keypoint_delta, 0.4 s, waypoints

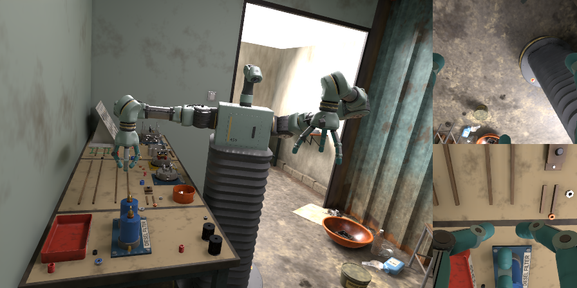R -318 387 1010, 1 100 0, 98 -1 -20, 30, tips 0 -23 146, 20 11 146, -20 12 147. L 388 207 893, 0 100 0, -100 0 -1, 142, tips 0 82 147, 71 -41 147, -71 -41 147. Base. Camera 550, 3 24 97, 99 -13 0

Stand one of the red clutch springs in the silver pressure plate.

R500500500496499502505499500t500500500i500500500m500500500 L501500500499500501499500501 B600525525
